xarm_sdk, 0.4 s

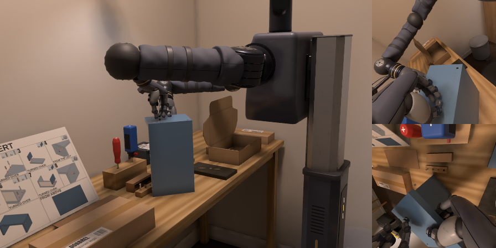R 456 75 271, -79 62 1, 9 13 -99, 10, tips 16 34 124, 20 60 124, 4 58 125, -12 56 122, -27 56 109. L 446 145 303, 0 0 -100, 0 100 0, 12, tips 14 -31 124, 24 -59 126, 6 -56 125, -10 -43 56, -22 -42 51. Base. Camera -384 1145 569, 56 -79 -23, -82 -57 -4
right.set_servo_cartesian([456.3, 75.2, 270.9, -89.5, -8.7, 51.9])
right.set_gripper_position(85)
right.move_thumb(15.6, 34.3, 123.7)
right.move_index(20.3, 60.1, 124.5)
right.move_middle(4.1, 57.7, 124.7)
right.move_ring(-12.3, 55.5, 121.6)
right.move_little(-27.3, 56.0, 109.0)
left.set_servo_cartesian([445.6, 144.6, 302.8, -180.0, 0.0, 180.0])
left.set_gripper_position(104)
left.move_thumb(14.3, -30.9, 124.1)
left.move_index(23.8, -58.9, 125.7)
left.move_middle(5.7, -56.5, 124.8)
left.move_ring(-10.4, -42.8, 55.7)
left.move_little(-22.1, -42.1, 50.7)
base.move(0.0, 0.0, 0.0)

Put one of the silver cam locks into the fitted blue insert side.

right.set_servo_cartesian([454.9, 76.5, 267.9, -90.0, -8.2, 52.1])
right.set_gripper_position(0)
right.move_thumb(19.5, 72.3, 103.7)
right.move_index(19.8, 42.9, 117.5)
right.move_middle(4.7, 45.8, 118.9)
right.move_ring(-11.5, 50.4, 119.6)
right.move_little(-27.2, 55.8, 109.0)
left.set_servo_cartesian([445.7, 144.7, 317.6, -179.9, 0.0, 180.0])
left.set_gripper_position(230)
left.move_thumb(15.3, -26.5, 124.1)
left.move_index(23.8, -67.9, 124.7)
left.move_middle(5.7, -68.0, 124.9)
left.move_ring(-10.3, -40.3, 63.5)
left.move_little(-21.6, -39.2, 58.4)
